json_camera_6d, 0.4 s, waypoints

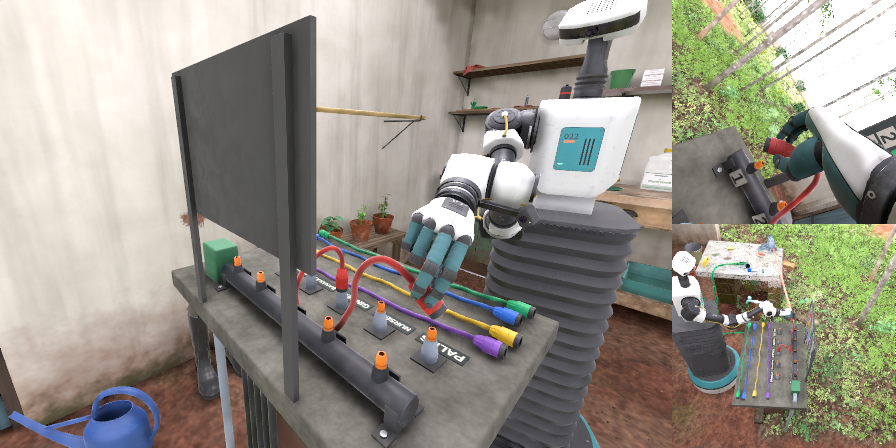R 114 88 389, -46 89 -3, -24 -15 -96, 19, tips 15 31 123, 24 66 125, 5 64 124, -11 43 56, -22 41 51. Base. Camera 358, 2 -96 -29
{"arm": {"position": [0.114, 0.088, 0.389], "rotation": [0.856, 0.431, -0.284, -0.240, -0.154, -0.958], "gripper": 0.019, "thumb": [0.015, 0.031, 0.123], "index": [0.024, 0.066, 0.125], "middle": [0.005, 0.064, 0.124], "ring": [-0.011, 0.043, 0.056], "little": [-0.022, 0.041, 0.051]}, "base": [0.000, 0.000, 0.000]}

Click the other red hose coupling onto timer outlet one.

{"arm": {"position": [0.104, 0.083, 0.387], "rotation": [0.794, 0.606, -0.049, 0.021, -0.107, -0.994], "gripper": 0.004, "thumb": [0.019, 0.062, 0.110], "index": [0.022, 0.049, 0.120], "middle": [0.005, 0.050, 0.118], "ring": [-0.011, 0.043, 0.056], "little": [-0.022, 0.041, 0.051]}, "base": [0.000, 0.000, 0.000]}
